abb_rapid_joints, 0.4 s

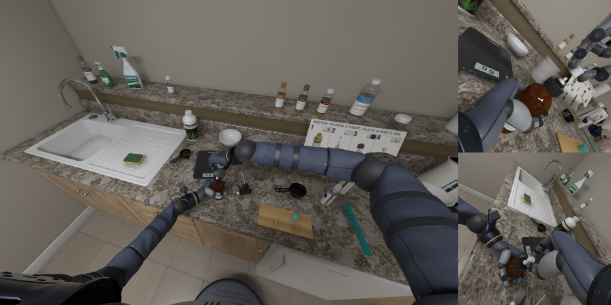R joints 79 15 -97 91 62 -42 27, 516 116 1101, 3 7 -100, 50 86 8, 3, tips 15 34 124, 16 58 125, 7 45 62, -10 43 56, -22 42 51. L joints 4 21 -22 77 124 -32 -20, 522 84 979, 10 -99 -11, -99 -11 5, 19, tips 16 -21 123, 21 -58 124, 4 -52 124, -12 -60 121, -27 -74 109. Torso joints 902. Base. Head 8 45. Camera 130 12 1617, 70 10 -71, 14 -99 0
T_ROB_R: MoveAbsJ [79.0,15.0,-96.5,91.4,62.1,-42.1,26.9], vmax, fine, tool0;
T_ROB_R: g_MoveTo 3.0;
T_ROB_R: Set_thumb [15.3,33.6,124.1];
T_ROB_R: Set_index [16.3,58.5,125.2];
T_ROB_R: Set_middle [6.6,44.8,62.4];
T_ROB_R: Set_ring [-10.4,43.4,55.6];
T_ROB_R: Set_little [-22.1,42.2,50.5];
T_ROB_L: MoveAbsJ [4.5,21.1,-21.8,76.8,124.2,-32.1,-20.0], vmax, fine, tool0;
T_ROB_L: g_MoveTo 18.8;
T_ROB_L: Set_thumb [15.6,-20.8,123.4];
T_ROB_L: Set_index [21.3,-57.6,124.1];
T_ROB_L: Set_middle [4.2,-51.7,123.6];
T_ROB_L: Set_ring [-12.1,-59.9,121.0];
T_ROB_L: Set_little [-27.3,-74.2,108.9];
Set_torso [902.4];
Set_base [0.0,0.0,0.0];
Set_head [7.9,44.9];

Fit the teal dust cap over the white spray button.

T_ROB_R: MoveAbsJ [79.0,15.0,-96.5,91.3,62.2,-42.1,26.8], vmax, fine, tool0;
T_ROB_R: g_MoveTo 0.4;
T_ROB_R: Set_thumb [16.7,44.6,121.0];
T_ROB_R: Set_index [17.3,49.1,122.0];
T_ROB_R: Set_middle [6.6,44.8,62.3];
T_ROB_R: Set_ring [-10.6,43.7,55.4];
T_ROB_R: Set_little [-21.8,42.1,50.5];
T_ROB_L: MoveAbsJ [4.6,20.9,-21.7,76.5,124.2,-32.3,-20.1], vmax, fine, tool0;
T_ROB_L: g_MoveTo 4.1;
T_ROB_L: Set_thumb [15.9,-31.0,122.3];
T_ROB_L: Set_index [20.2,-50.8,122.6];
T_ROB_L: Set_middle [4.2,-51.4,123.5];
T_ROB_L: Set_ring [-12.1,-59.8,121.0];
T_ROB_L: Set_little [-27.1,-73.5,108.9];
Set_head [7.8,44.9];
